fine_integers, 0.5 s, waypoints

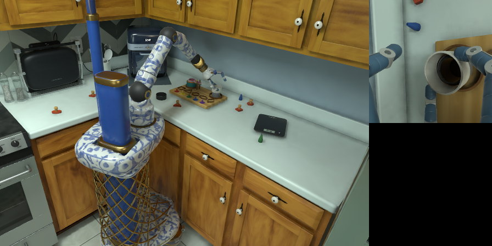R 640 -255 114, 33 -62 -71, -34 63 -70, 77, tips 0 -52 147, 38 22 147, -38 22 147. Base. Camera -1049 -700 795, 81 32 -50, 40 -92 4
63999,-25513,11441,-6685,26699,-10948,7731,0,-5172,14654,3841,2249,14666,-3775,2208,14686,0,0,0

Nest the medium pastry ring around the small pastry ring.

63939,-25436,9470,-6675,26697,-10939,6222,0,-5181,14653,3060,2177,14569,-3001,2151,14588,3,3,5
